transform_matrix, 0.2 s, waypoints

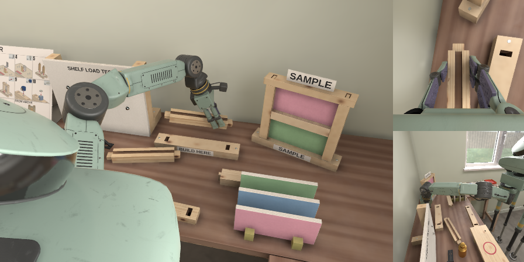R 873 -221 74, 16 -39 -91, -99 -5 -15, 43. Base. Camera -24 -234 708, 79 8 -61, 9 -100 -2
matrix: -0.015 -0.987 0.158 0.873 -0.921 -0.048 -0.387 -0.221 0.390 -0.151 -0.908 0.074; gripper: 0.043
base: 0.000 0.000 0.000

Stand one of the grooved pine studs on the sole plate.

matrix: -0.041 -0.971 0.235 0.850 -0.967 -0.020 -0.254 -0.243 0.251 -0.237 -0.938 0.090; gripper: 0.034
